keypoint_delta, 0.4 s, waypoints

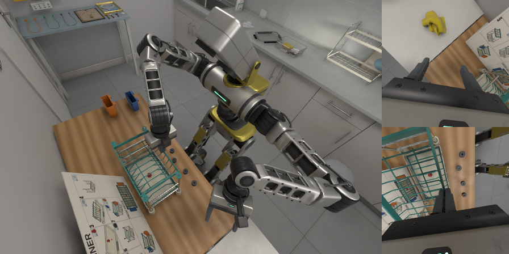R -75 643 368, -1 100 -1, 80 2 60, 3. L 135 600 95, -13 91 -40, -95 0 31, 76. Base. Camera 852, 5 79 60, 100 -7 0

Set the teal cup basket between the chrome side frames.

R501504501502499501495499496 B500500500
